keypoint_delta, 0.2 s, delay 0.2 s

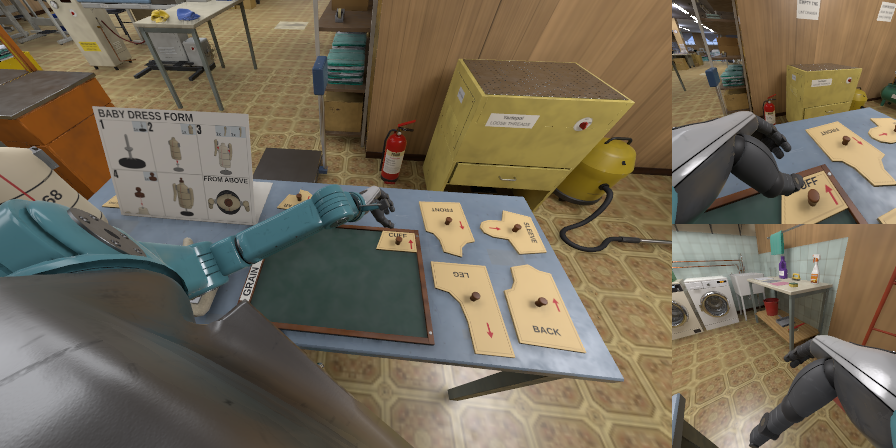R 386 477 -86, 53 75 40, 54 6 -84, 96, tips 15 -12 123, 21 106 124, 4 106 125. L 140 481 423, 65 76 -4, -8 2 -100, 36, tips 15 -21 124, 21 -72 125, 4 -72 126. Base. Head 38 50. Camera 566, 0 77 64, 100 0 0

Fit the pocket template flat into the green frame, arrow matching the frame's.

R500500500 L445499530526490565476492567t500500500i500499500m500500500 B500500500
